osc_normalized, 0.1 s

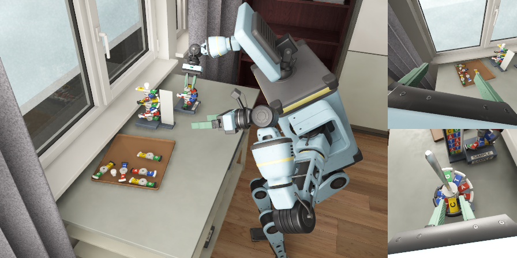R 445 -573 130, 24 54 -80, 91 -41 0, 33. L 467 248 474, 84 -42 -33, -52 -78 -34, 110. Base. Camera 587 1150 1140, -8 -79 -61, -100 10 0

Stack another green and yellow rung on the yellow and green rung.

[-0.008, -0.012, 0.042, 0.000, 0.000, 0.000, 0.41, 0.000, 0.000, 0.000, 0.000, 0.000, 0.000, -1.00, 0.000, 0.000, 0.000]
